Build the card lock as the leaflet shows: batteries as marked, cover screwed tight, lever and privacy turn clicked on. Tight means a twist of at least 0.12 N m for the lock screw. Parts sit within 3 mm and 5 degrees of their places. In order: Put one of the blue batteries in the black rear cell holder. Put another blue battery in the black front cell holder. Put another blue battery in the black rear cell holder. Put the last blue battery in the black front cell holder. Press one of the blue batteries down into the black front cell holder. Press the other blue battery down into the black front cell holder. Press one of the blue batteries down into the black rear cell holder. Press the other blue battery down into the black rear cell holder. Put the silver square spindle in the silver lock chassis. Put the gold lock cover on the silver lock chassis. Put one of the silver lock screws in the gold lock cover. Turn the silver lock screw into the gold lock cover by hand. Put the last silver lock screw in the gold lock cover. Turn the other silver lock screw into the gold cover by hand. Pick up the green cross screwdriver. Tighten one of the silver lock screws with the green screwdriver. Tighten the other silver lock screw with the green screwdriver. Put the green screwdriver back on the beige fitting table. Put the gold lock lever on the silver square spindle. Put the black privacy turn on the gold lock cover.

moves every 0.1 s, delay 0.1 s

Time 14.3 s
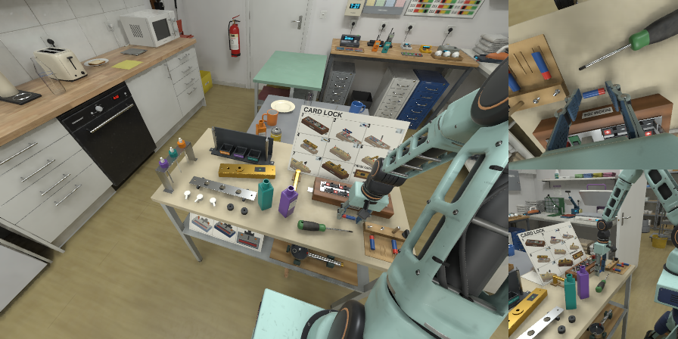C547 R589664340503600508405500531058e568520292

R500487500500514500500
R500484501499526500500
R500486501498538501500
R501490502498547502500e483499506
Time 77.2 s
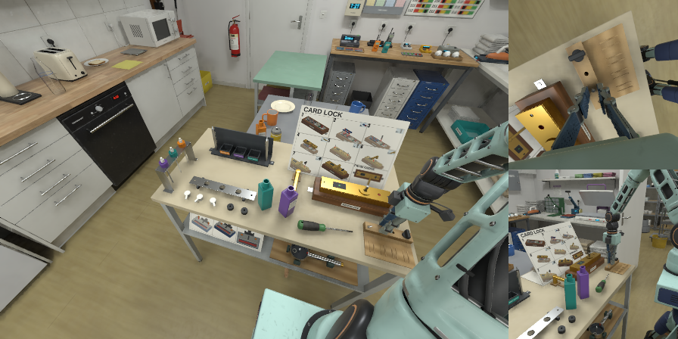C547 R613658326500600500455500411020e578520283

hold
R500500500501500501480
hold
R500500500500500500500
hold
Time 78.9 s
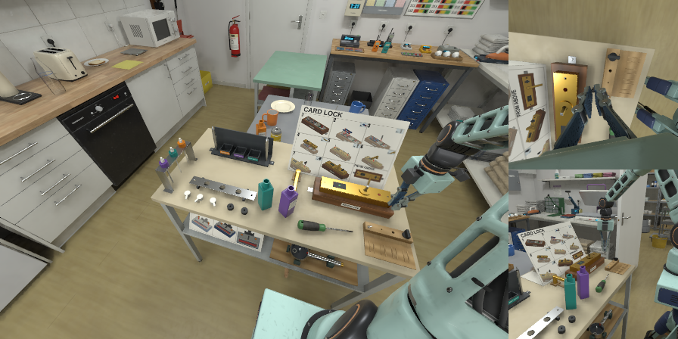C547 R618639338500600500504500400008e580519279

R512505529501462500500
R508508518501477500500
R503507508501489500500
R501503503
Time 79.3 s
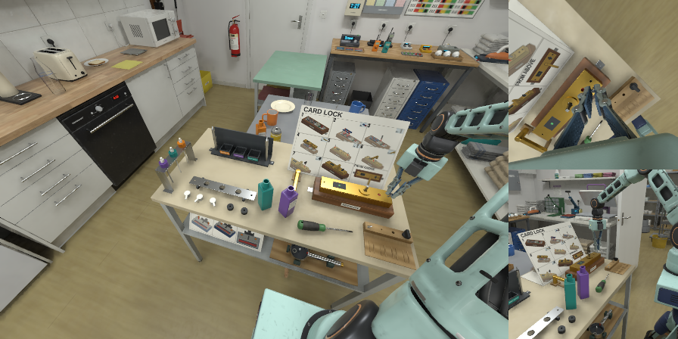C547 R624641352499600500563500423008e588529284

hold
hold
hold
hold
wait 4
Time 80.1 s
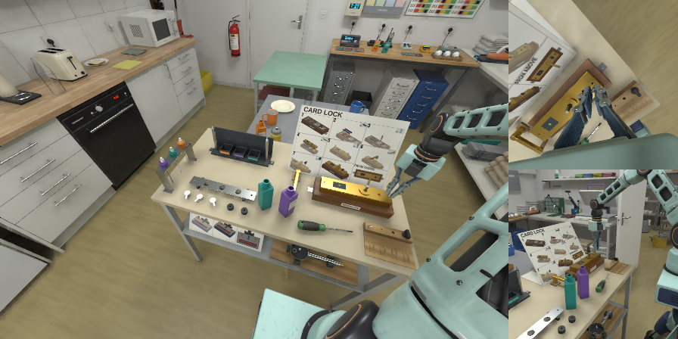C547 R624642352499600500566501425008e589529285

R503501502500500499500
R505503504
R504504504
R502504502
R500503500
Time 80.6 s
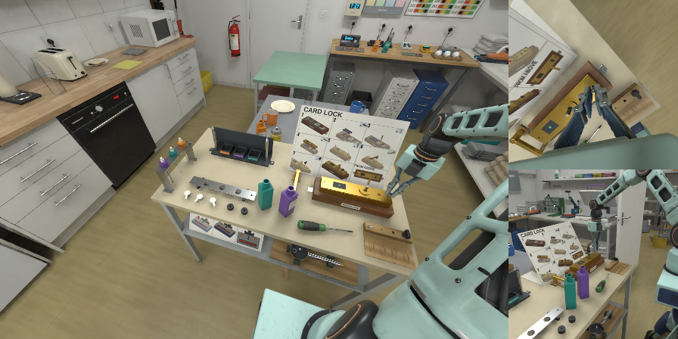C547 R626643354500600500566500425008e590531286

R500503499
R500505500
R500506500
R500504500
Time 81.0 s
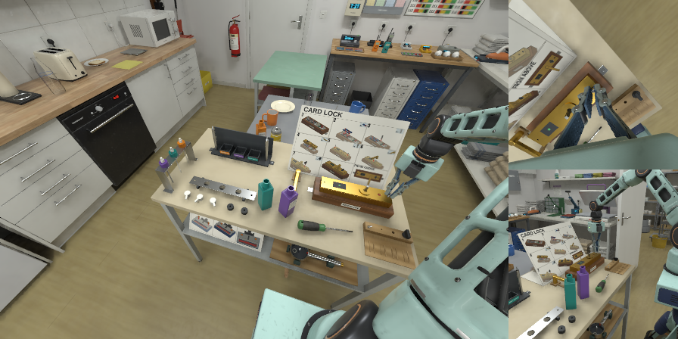C547 R626645354500600500566500425008e590531286

hold
hold
R500502500
R500503500
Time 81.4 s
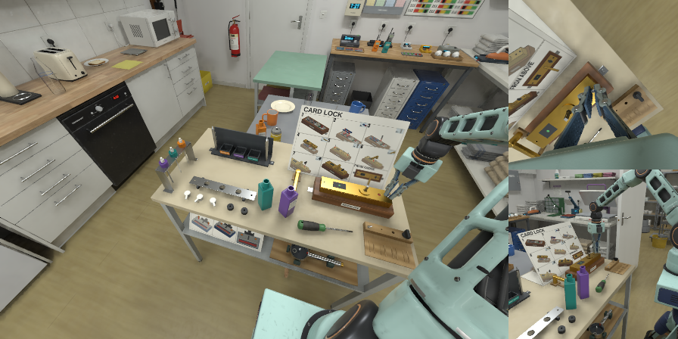C547 R626646354500600500566500425008e590532286

R500504500
R500504500
hold
hold
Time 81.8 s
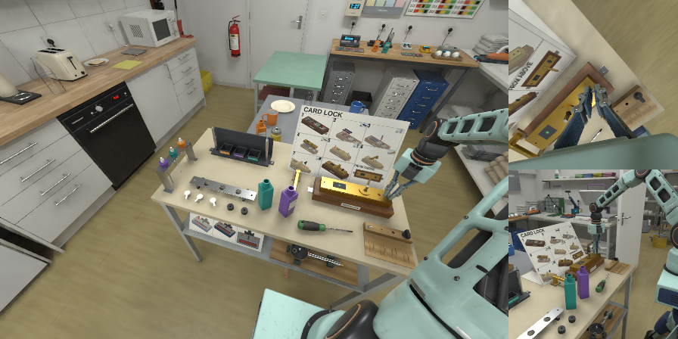C547 R626647354500600500566500425008e591532287

R500502500500525500500
R500502500500550500500
R500502500500559500500
R500502500499559500500
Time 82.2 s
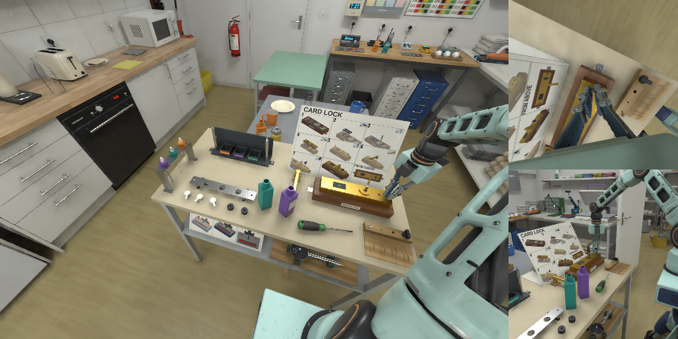C547 R626647354500600501524501403008e588531289

R500502500499559500500
R500502500500560500500
R500502500500560500500
R500502500499560500500
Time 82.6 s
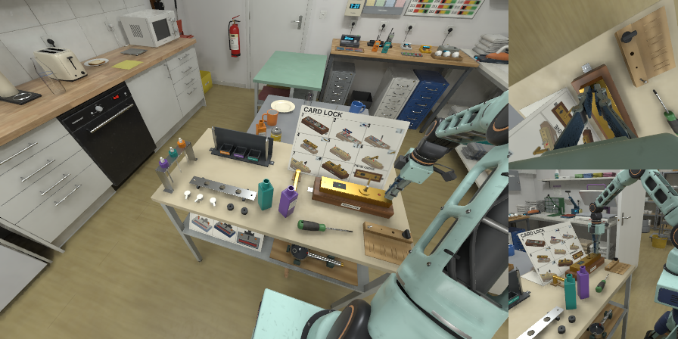C547 R626647354500600501449501414008e582530293

R500502500499560500500
R500502499500559500500
R500502499500560500500
R500502499499560500500
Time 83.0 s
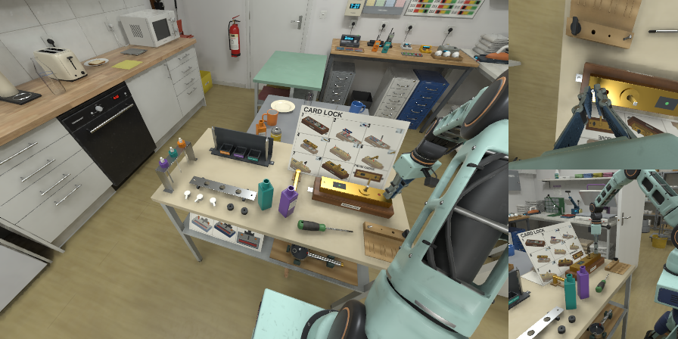C547 R626647354500600501401501486008e576530298

R500502499499559500500
R500502499500560500500
R500503499500559500500
R500503499499559501500
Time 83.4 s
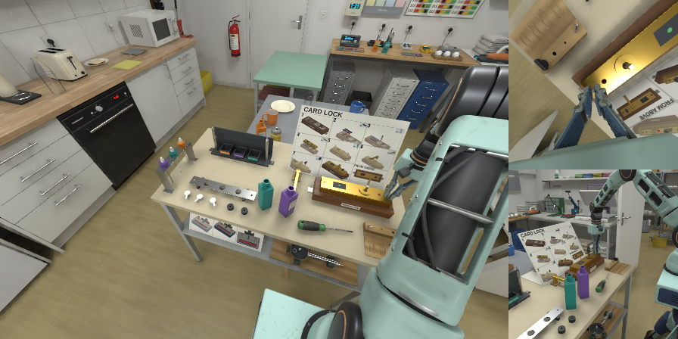C547 R626647354501600501428500569008e571530303

R501503499499560500500e485507515
R500503499499559500500
R500503499499559500500
R501503499499560500500
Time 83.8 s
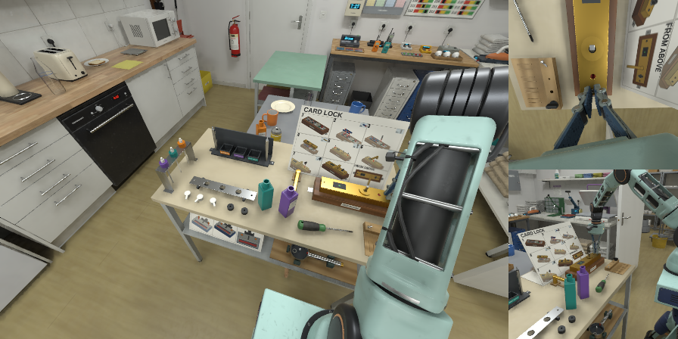C547 R626647354500600501508499600008e565533308

R501503498499559499500
R501503498499559499500
R501503498499560500500
R501503498499560500500
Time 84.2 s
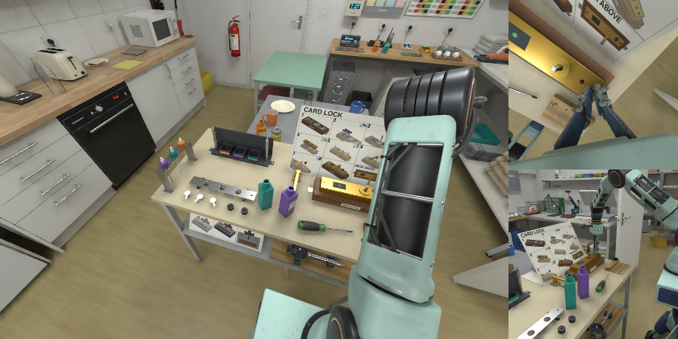C547 R626647354500600501589500546008e559536313

R501503498499560500500e484514514
R501503498499555499500
R501503498499534499500
R501503498499513500500
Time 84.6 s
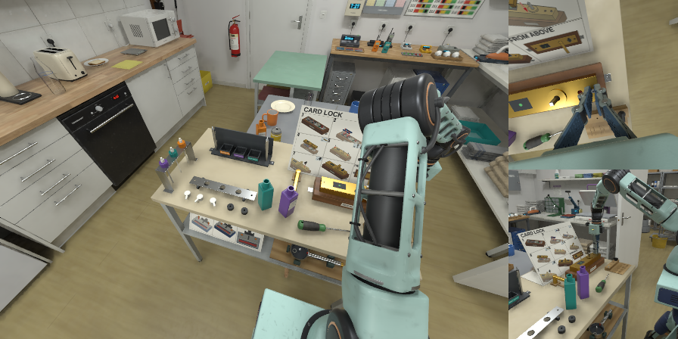C547 R626647354500600501596500472008e554541318

hold
hold
R501503498499500500514
R501503498499500500511
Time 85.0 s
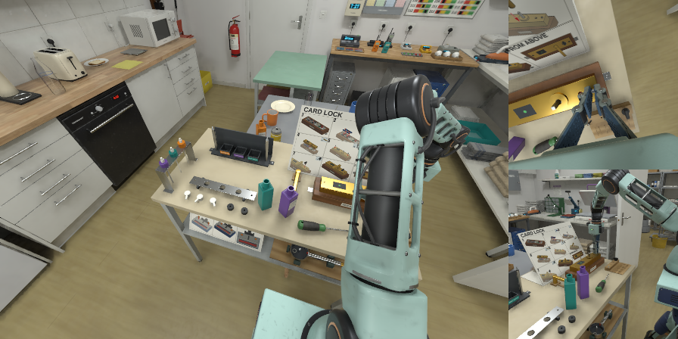C547 R626647354500600501592500462008e553542319

R501502499
hold
R499503500500496500500
R499503501500475500500
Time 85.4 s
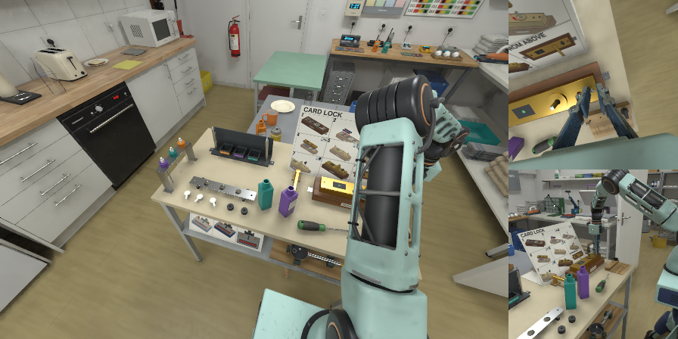C547 R626647354500600500593500462018e553542319

R499503501500453500500
R499503501500443500500
R499503499500441500500
R499503499499440500500
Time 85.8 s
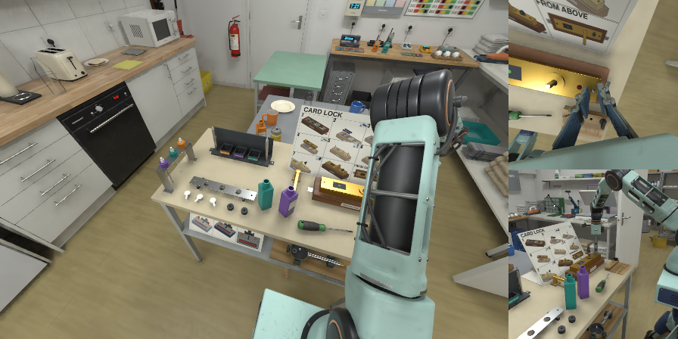C547 R626647354501600501595499530019e556538316

R500503499499441500500
R500503499500440501500
R500503499500441501500
R500503500500440500500
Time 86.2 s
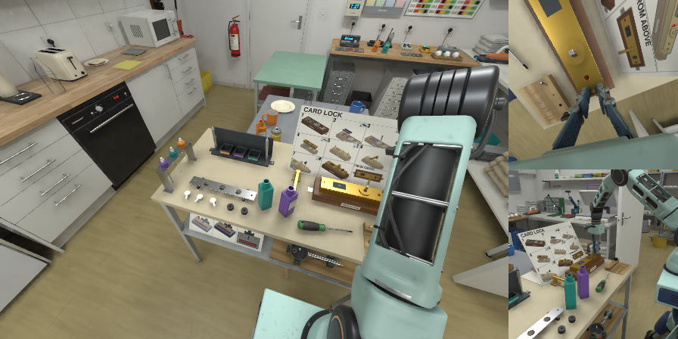C547 R626647354500600500536499593019e562534311

R499503501500441500500
R499502500500441500500
R500502499500440501500e512497491
R500502499500441501500
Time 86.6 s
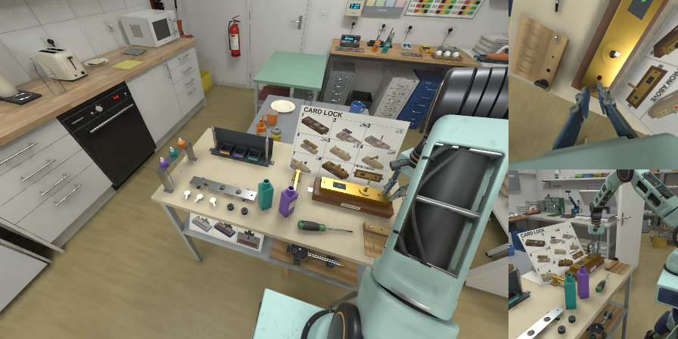C547 R626647354501600501449500586019e568532305

R500502500500442500500
R500502501500442500500
R500502500500442500500
R500502499500441500500
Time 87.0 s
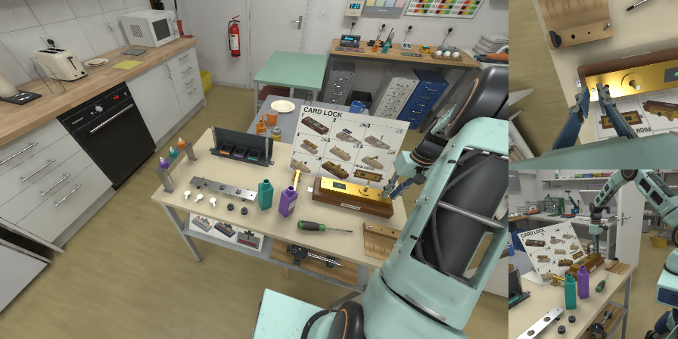C547 R626647354500600500401500514019e573531301

R500502499500441500500
R499502500500441500500
R500502500500442500500
R500502500500441500500
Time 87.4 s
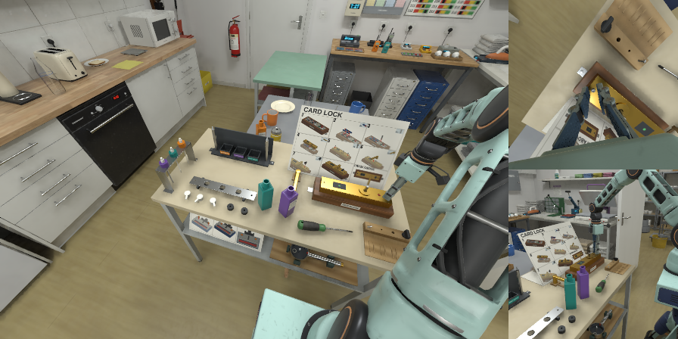C547 R626647354501600500427501431019e579530296

R501502499500441500500
R500501499500441500500
R501501499500441500500
R500501500500442500500
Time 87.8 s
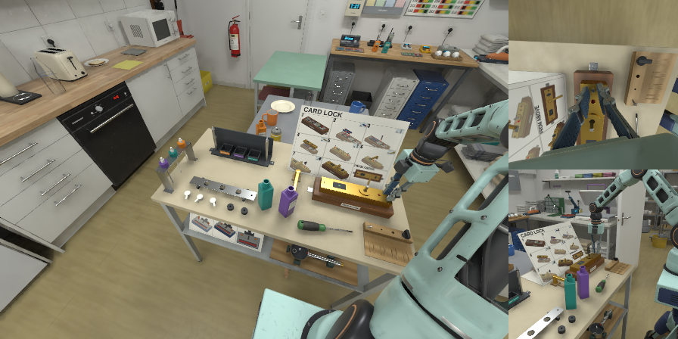C547 R626647354501600500509500400019e586531291

R500501500500446500500
R500501500500467500500
R500501500500488500500
hold
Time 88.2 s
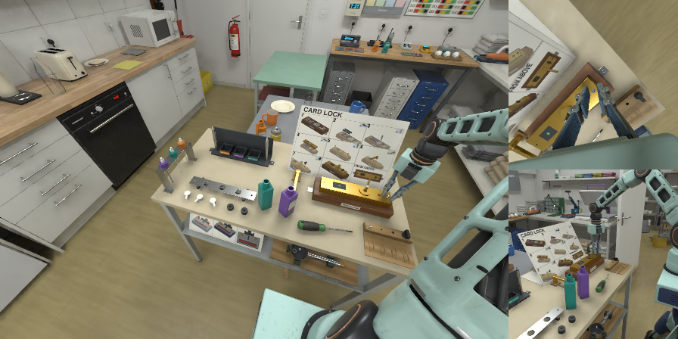C547 R626647354501600500565500424019e591532287

hold
R500501500500501500491
R500501500500501500491
R500501500500501500491
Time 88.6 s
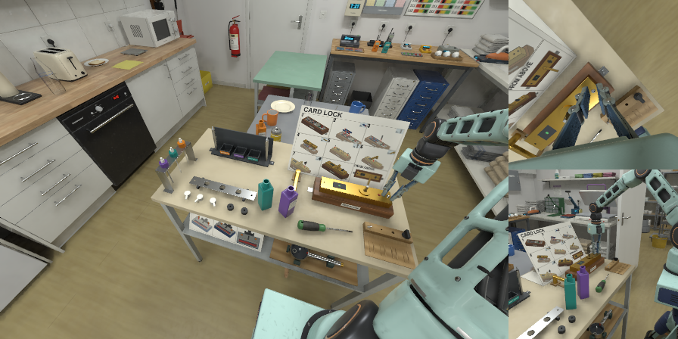C547 R626647354501600500566500425015e591532287

R500500500500500500490
hold
hold
hold
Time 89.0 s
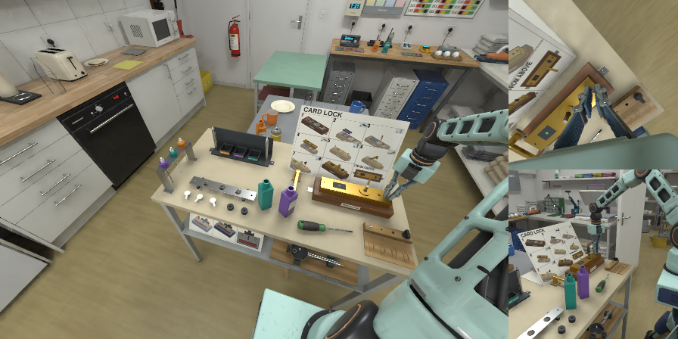C547 R626648354500600500566500425008e591532287

hold
R500500500500505500500
R500500500500525500500
R500500500500547500500
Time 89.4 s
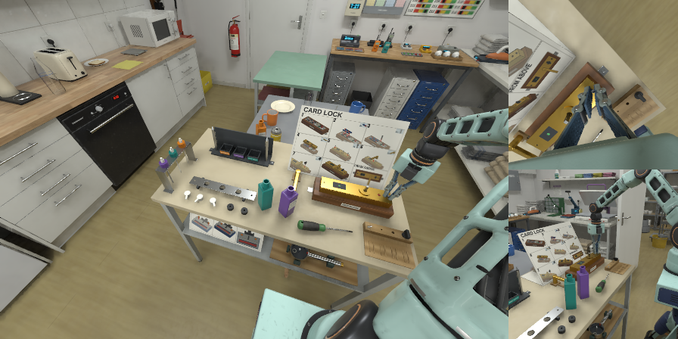C547 R626648354500600500560500420008e591532287

R500500500500557500500
R500500500500558500500
R500500500500559500500
R500500500500559500500
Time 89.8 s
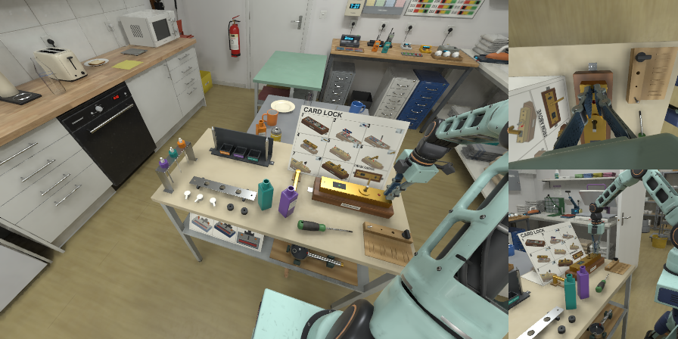C547 R626647354500600500480500402008e586531291

R500500500500560500500
R500500500500559500500e484500514
R500501500500558500500
R500501500499558500500
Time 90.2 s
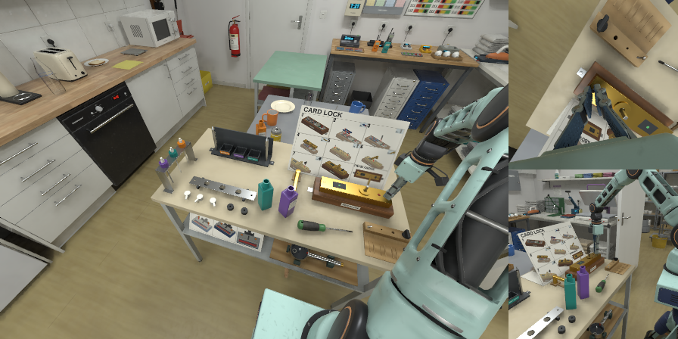C547 R626647354501600501411501455008e579530296

R500501500499559500500
R500501500500560500500
R500501500500559500500
R500501500500559500500
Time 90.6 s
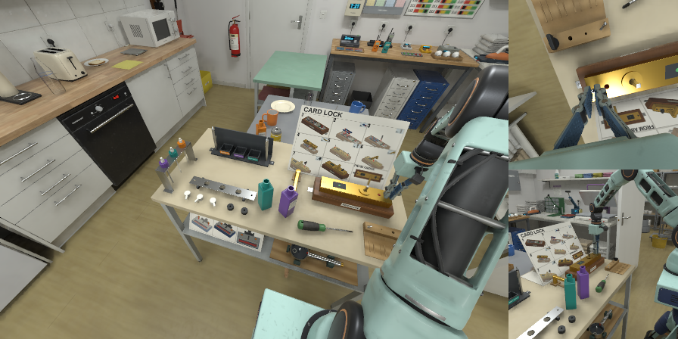C547 R626647354500600500409500542008e573530301

R500501500500559500500
R500501500499559500500
R500501500499559500500
R500501500500559500500
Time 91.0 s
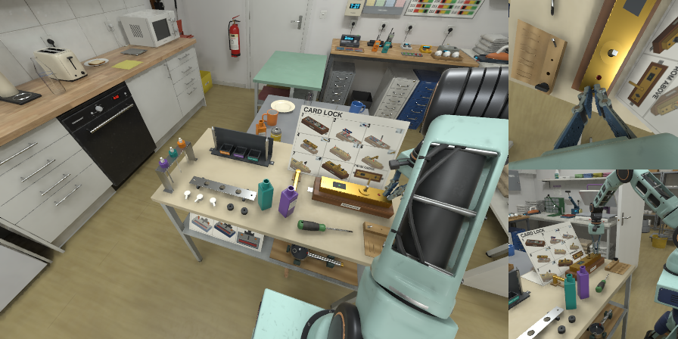C547 R626647354500600500476500597008e567532306

R500501500500559500500
R500501500499558500500
R500501500499559500500
R500501500499560500500e485511514
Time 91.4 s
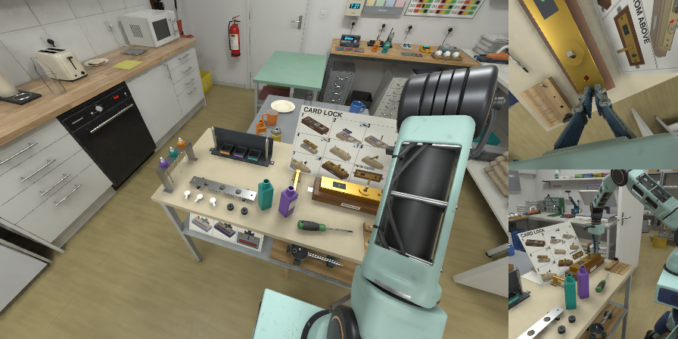C547 R626647354500600501551499586008e562534311

R500501500500559500500
R500502500500559500500
R500502500499559500500
R500502500499555500500
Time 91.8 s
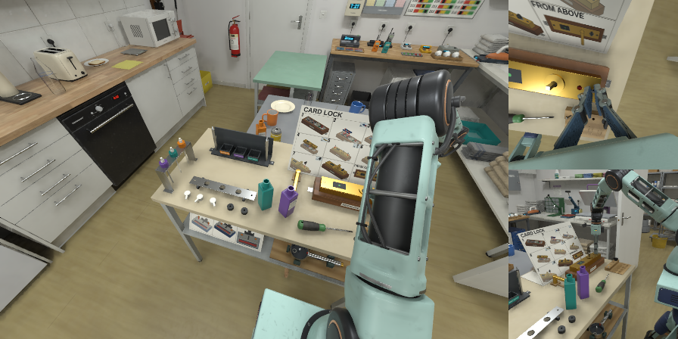C547 R626647354500600501600500503008e556539316

R500501500500535500500
R500501500500512500500
hold
hold
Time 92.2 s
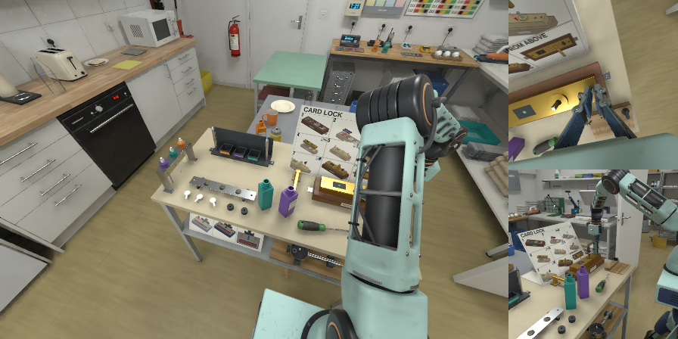C547 R626647354500600501592500462008e553541319

R500501500500500500514
R500501500500500500511
hold
hold
R500502500500486500500
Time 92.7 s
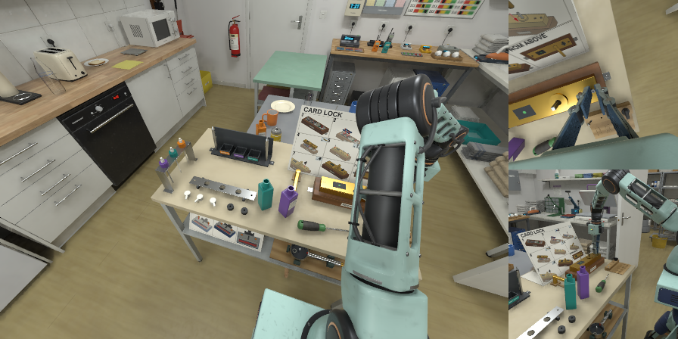C547 R626647354501600501592500461017e553541319

R500502500500463500500
R500502499499446501500e510493493
R500502500500441500500
R500503501500441500500
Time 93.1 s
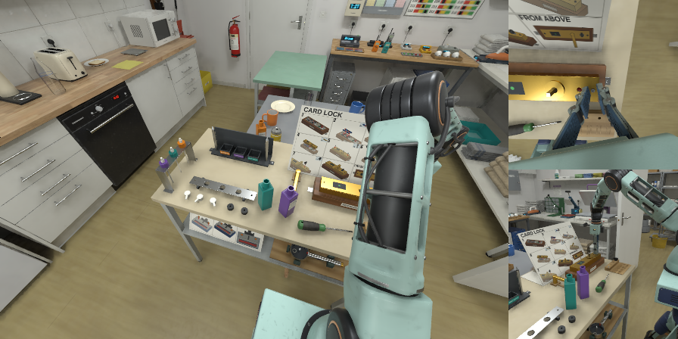C547 R626647354501600501600499497019e556539317

R499502499500441501500
R500502499500441501500
R500502499500441500500
R499502501500441500500
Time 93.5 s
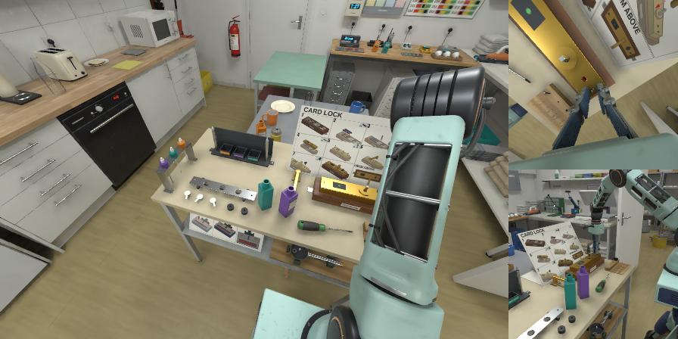C547 R626647354500600500556500583019e561535312

R499502501500441500500
R500502500500441501500
R500502499500442500500
R501502500500441500500
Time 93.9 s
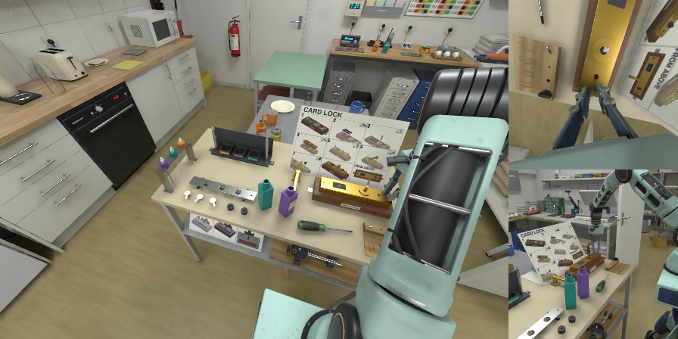C547 R626647354501600500481500598019e567532306

R500502500500442500500
R500502499500441500500e511499491
R500502498500441500500
R500502499500441500500
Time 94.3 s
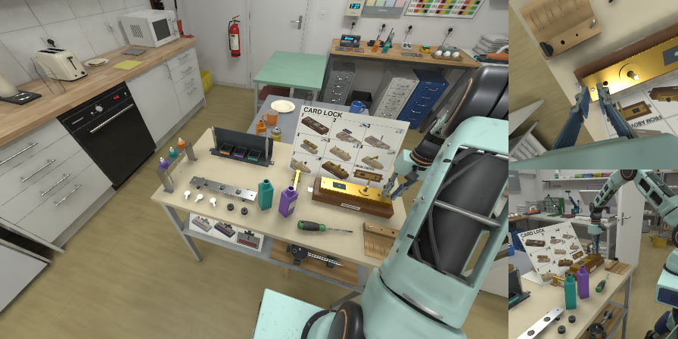C547 R626647354501600501407500536019e573530301

R501502499499441500500
R501502499500442500500
R500501500500442500500
R500501500500442500500
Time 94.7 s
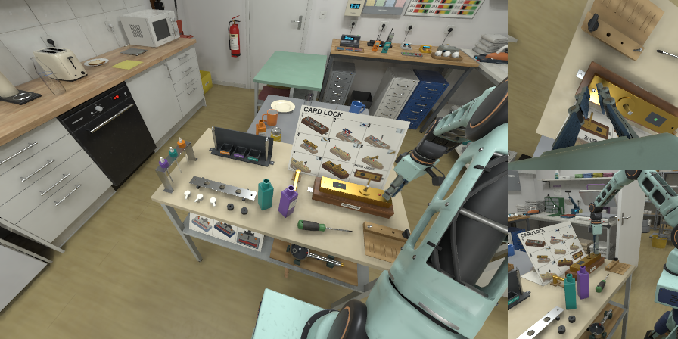C547 R626647354500600500414500449019e579530296

R500501501500441500500
R500501500500441500500
R500501500500441500500
R500501500500441500500
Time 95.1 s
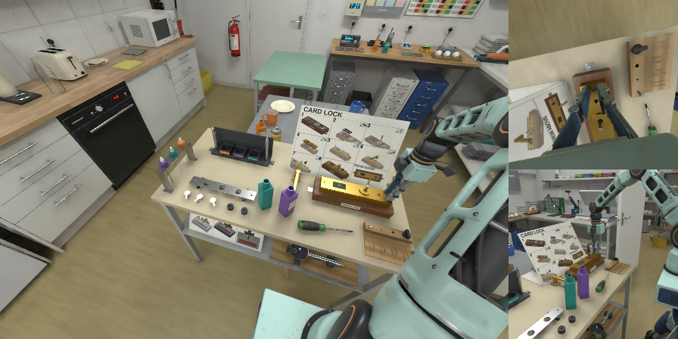C547 R626647354501600500486500401019e585531292

R500501500500440500500
R500501500500454500500
R500501499500479501500
R500501499
